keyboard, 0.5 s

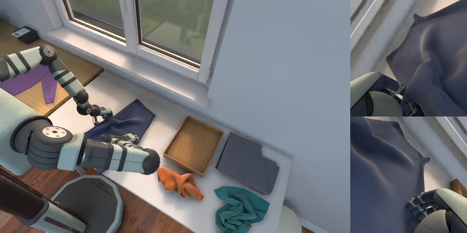R -190 1007 546, -3 100 2, 63 0 78, 64, tips 13 1 105, 18 78 105, 3 78 105, -11 78 102. L -330 993 702, -2 100 1, -68 0 -73, 0, tips 13 -42 100, 19 -49 106, 1 -44 104, -11 -41 103. Base. Camera 1028, 5 80 60, 100 -7 0

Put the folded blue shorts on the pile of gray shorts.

R> f7 x1
